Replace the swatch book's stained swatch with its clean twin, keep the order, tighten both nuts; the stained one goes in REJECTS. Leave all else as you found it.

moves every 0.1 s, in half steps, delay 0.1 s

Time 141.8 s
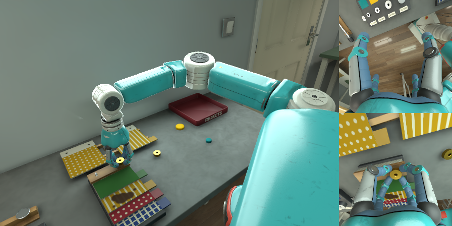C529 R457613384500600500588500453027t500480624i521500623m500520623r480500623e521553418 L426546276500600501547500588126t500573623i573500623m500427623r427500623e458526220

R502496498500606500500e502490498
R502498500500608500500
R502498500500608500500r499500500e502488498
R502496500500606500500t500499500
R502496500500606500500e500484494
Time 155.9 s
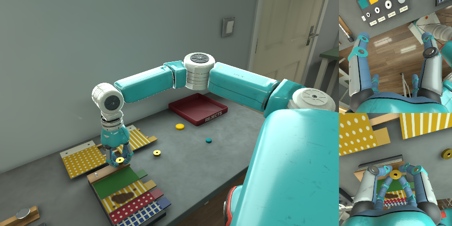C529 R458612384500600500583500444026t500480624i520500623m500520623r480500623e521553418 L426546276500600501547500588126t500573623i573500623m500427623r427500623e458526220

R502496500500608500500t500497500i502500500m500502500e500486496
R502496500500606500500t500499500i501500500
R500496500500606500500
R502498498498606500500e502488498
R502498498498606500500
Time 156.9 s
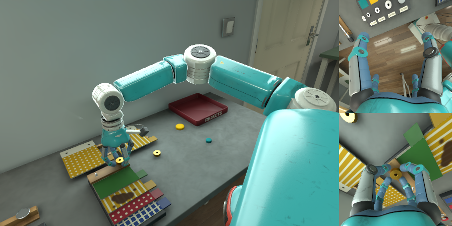C529 R458612384500600500419500441031t500478624i522500623m500522623r478500623e522547416 L426546276500600500547500588126t500573623i573500623m500427623r427500623e458526220

R502498498498606500500
R500496500500606500500
R502496500500606500500e500484492
R502496498500606500500
R502496500500606500500
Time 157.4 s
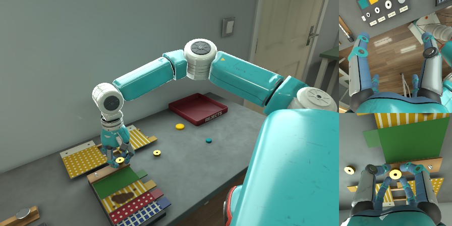C529 R458612384500600500407500537031t500478624i522500623m500522623r478500623e521543414 L426546276500600500547500588126t500573623i573500623m500427623r427500623e458526220

R502498500498606500500e500488494
R502498500498608500500
R502496498500606500500e500478486
R502498498500606500500
R500496498500606500500
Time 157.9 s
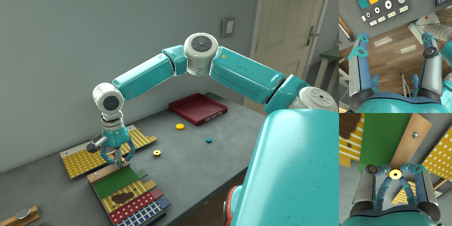C529 R458612384500600500482500598031t500478624i522500623m500522623r478500623e522539412 L426546276500600501547500588126t500573623i573500623m500427623r427500623e458526220

R502498500500606500500
R500496500500606500500e500480484
R502496500500600500500
R502496500500562500500
R502498500500522500500
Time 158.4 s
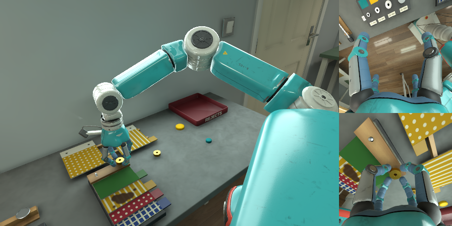C529 R458612384500600500569500572031t500478624i522500623m500522623r478500623e521534408 L426546276500600501547500588126t500573623i573500623m500427623r427500623e458526220

hold
hold
R502496498500496500500t500505499i497500500m500495499r504500500
R502498498500492500500t500506499i496500500r505500500
R502498500500482502500t500506500m500495500
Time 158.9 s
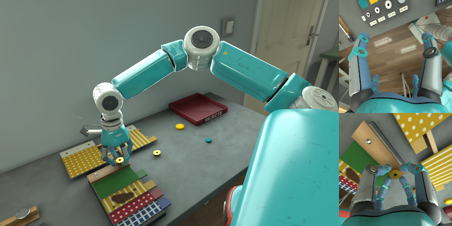C529 R458612384500600500571500570027t500480623i521500623m500520623r479500623e521534408 L426546276500600501547500588126t500573623i573500623m500427623r427500623e458526220

R502498500500466502500t500505500i496500500m500496500r505500500
R502498500502436500500t500499500i496500500m500501500r501500500e500508506
R502498500502408500500i496500500
R502498500500396500500t500505498i497500499m500494498r505500498
R502498500500396500500t500511496i489500495m500486495r513500494e500518512
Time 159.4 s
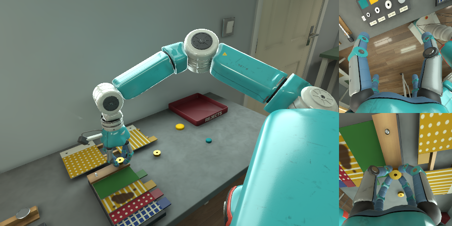C529 R458612384500600500512500599023t500482623i517500624m500519623r481500624e522538411 L426546276500600501547500588126t500573623i573500623m500427623r427500623e458526220

R502498500502396500500t500513495i486500493m500484493r516500492
R502496500502394500500t500512494i486500492m500484492r516500492
R502496500500394500500t500512494i485500492m500484492r517500492e500518512
R502496500500396500500
R502496500500396500500i487500493r515500492e498514506
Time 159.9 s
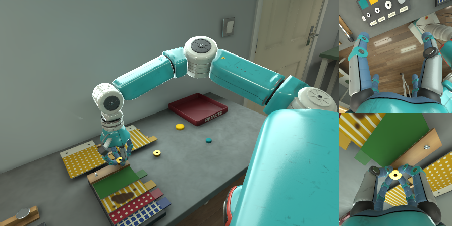C529 R458612384500600500423500564020t500484623i516500623m500517623r483500623e522542414 L426546276500600501547500588126t500573623i573500623m500427623r427500623e458526220

R500496500500394500500t500511495i488500494m500486493r514500493
R500496500502394500500
R500496500502394502500e500512506
R502496500500394502500t500512494i486500493m500485492r515500492
R502496500500396500500m500484492r516500492e500508504
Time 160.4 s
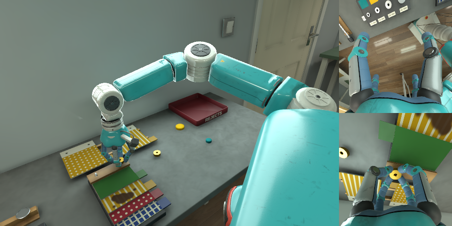C529 R458612384500600500405500470020t500484623i516500623m500517623r483500623e522546416 L426546276500600501547500588126t500573623i573500623m500427623r427500623e458526220

R502496498500396500500
R502496498502394500500
R502496498500394500500e500512504
R502496498500394500500
R502496498500396500500
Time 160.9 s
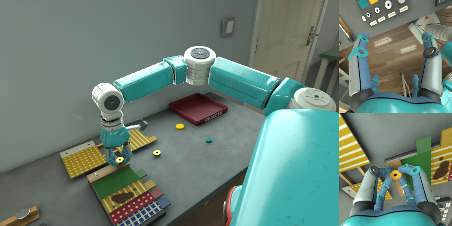C529 R458612384500600500473500404020t500484623i516500623m500517623r483500623e521549417 L426546276500600501547500588126t500573623i573500623m500427623r427500623e458526220

R502496498500396500500e500508502
R502496498500394502500t500514492i484500491m501481490r518500490
R502496498500394502500t500515492i482500490m501480489r519500489
R502498498502394500500m501480489e502506502
R502496498502394500500i483500491m501480489r519500490
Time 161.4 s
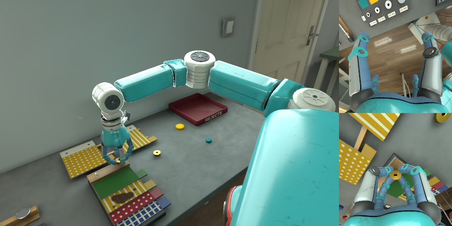C529 R458612384500600500559500419019t500484623i516500622m500517623r483500623e521552418 L426546276500600500547500588126t500573623i573500623m500427623r427500623e458526220

R502496498500396500500m501480489
R502496498500396500500e500508502
R502498498500394500500
R502496498500402500500
R502492500500438500500
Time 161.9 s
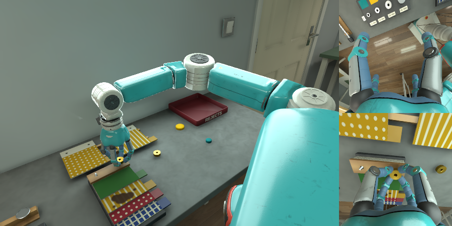C529 R457612384500600500600500505019t500484623i516500622m500517623r484500623e521554418 L426546276500600501547500588126t500573623i573500623m500427623r427500623e458526220

R502488500500474502500
R502484500t500513493i486500493m501483491r516500492
R502482498m501483491
R502486500m502482491
Rm502482491
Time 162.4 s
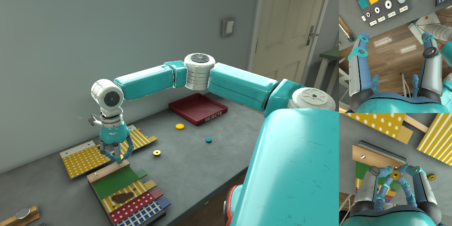C529 R458609384500600500597500524019t500484623i516500622m500517623r484500623e521554418 L426546276500600501547500588126t500573623i573500623m500427623r427500623e458526220

Rm502482491
Rm502482491
R502496498500504500500m502482490
R504488500500520500500m502482490e504484500
R512482508500540500500m502482490e510482508
R539482527500568500500m502482490e533486535
